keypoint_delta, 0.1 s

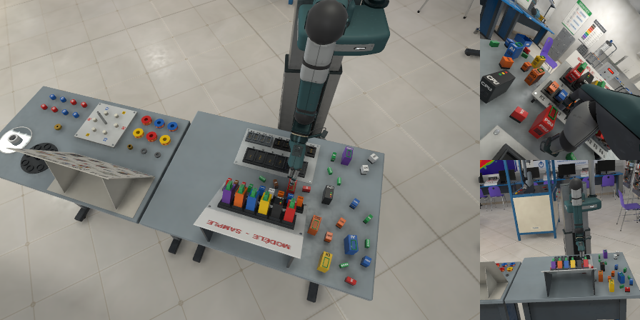R 161 955 502, -6 99 -16, -31 -17 -94, 44, tips 15 6 125, 16 87 126, 6 43 75. Base. Camera 1044, -4 86 52, 100 5 0

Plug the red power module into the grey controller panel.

R500515499503501503500499495t500500500i500500500m500500500 B500500500
